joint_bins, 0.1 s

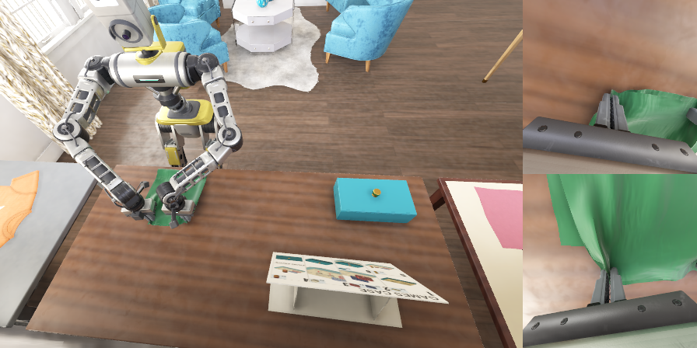R joints 78 7 -108 60 89 -67 -133, 509 -31 795, 0 0 -100, -14 99 0, 5. L joints 66 24 -85 72 70 -79 48, 503 126 795, 0 1 -100, -2 -100 -1, 3. Torso joints 426. Base. Camera 879 511 1674, -57 -9 -82, -7 100 -6

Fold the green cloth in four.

128 128 128 129 128 128 128 12 128 128 128 128 128 128 128 12 128 128 128 128
